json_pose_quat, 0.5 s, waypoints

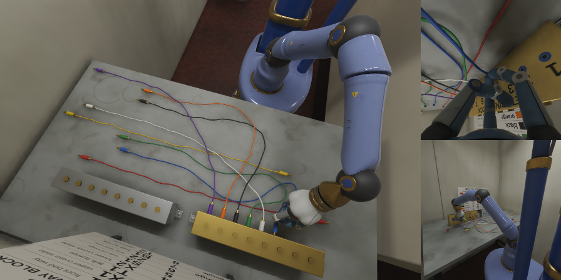R 658 116 58, 39 -28 -88, 92 12 37, 11, tips 0 28 101, 6 0 142, -6 0 141. Base. Camera 706 -96 676, -34 -9 -94, -30 95 2
{"arm": {"position": [0.658, 0.116, 0.058], "rotation": [0.247, 0.661, 0.707, 0.034], "gripper": 0.011, "thumb": [0.000, 0.028, 0.101], "index": [0.006, 0.000, 0.142], "middle": [-0.006, 0.000, 0.141]}, "base": [0.000, 0.000, 0.000]}

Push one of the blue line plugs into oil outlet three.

{"arm": {"position": [0.671, 0.116, 0.058], "rotation": [0.246, 0.662, 0.707, 0.036], "gripper": 0.018, "thumb": [0.000, 0.028, 0.102], "index": [-0.008, -0.004, 0.132], "middle": [0.009, -0.005, 0.131]}}
